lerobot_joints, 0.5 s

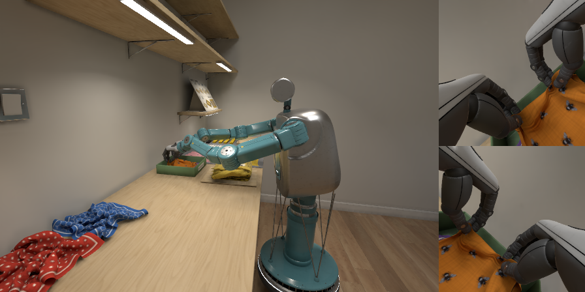R joints 87 10 -71 58 30 -42 51, 784 -27 847, 36 19 -91, 91 16 39, 1, tips 16 42 123, 21 57 124, 4 58 124. L joints 81 14 -58 62 30 -44 39, 784 67 846, 35 -20 -91, -91 16 -39, 0, tips 16 -43 122, 21 -56 124, 4 -57 124. Torso joints 169. Base. Camera 249 1226 1220, 19 -96 -22, -98 -20 1
{"right_j1.pos": 86.8, "right_j2.pos": 10.4, "right_j3.pos": -70.7, "right_j4.pos": 57.9, "right_j5.pos": 29.9, "right_j6.pos": -41.9, "right_j7.pos": 50.6, "right_grip.pos": 1, "right_thumb_x.pos": 16.0, "right_thumb_y.pos": 41.6, "right_thumb_z.pos": 122.6, "right_index_x.pos": 21.4, "right_index_y.pos": 56.9, "right_index_z.pos": 124.4, "right_middle_x.pos": 4.4, "right_middle_y.pos": 58.3, "right_middle_z.pos": 124.2, "left_j1.pos": 80.6, "left_j2.pos": 14.1, "left_j3.pos": -58.3, "left_j4.pos": 61.8, "left_j5.pos": 29.6, "left_j6.pos": -43.9, "left_j7.pos": 39.4, "left_grip.pos": 0, "left_thumb_x.pos": 15.7, "left_thumb_y.pos": -42.9, "left_thumb_z.pos": 122.0, "left_index_x.pos": 20.5, "left_index_y.pos": -56.2, "left_index_z.pos": 124.0, "left_middle_x.pos": 4.4, "left_middle_y.pos": -56.9, "left_middle_z.pos": 123.6, "t1.pos": 169.1, "forward.pos": 0.0, "left.pos": 0.0, "turn_left.pos": 0.0}

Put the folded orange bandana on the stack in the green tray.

{"right_j1.pos": 86.6, "right_j2.pos": 5.8, "right_j3.pos": -70.9, "right_j4.pos": 46.0, "right_j5.pos": 31.0, "right_j6.pos": -34.3, "right_j7.pos": 46.9, "right_grip.pos": 0, "right_thumb_x.pos": 16.2, "right_thumb_y.pos": 49.3, "right_thumb_z.pos": 119.7, "right_index_x.pos": 20.9, "right_index_y.pos": 50.8, "right_index_z.pos": 122.3, "right_middle_x.pos": 4.4, "right_middle_y.pos": 56.9, "right_middle_z.pos": 123.9, "left_j1.pos": 81.5, "left_j2.pos": 10.0, "left_j3.pos": -58.7, "left_j4.pos": 50.8, "left_j5.pos": 31.3, "left_j6.pos": -36.8, "left_j7.pos": 35.3, "left_grip.pos": 0, "left_thumb_x.pos": 16.6, "left_thumb_y.pos": -48.0, "left_thumb_z.pos": 120.0, "left_index_x.pos": 20.3, "left_index_y.pos": -51.1, "left_index_z.pos": 122.2, "left_middle_x.pos": 4.4, "left_middle_y.pos": -56.8, "left_middle_z.pos": 123.4, "t1.pos": 169.1, "forward.pos": 0.0, "left.pos": 0.0, "turn_left.pos": 0.0}
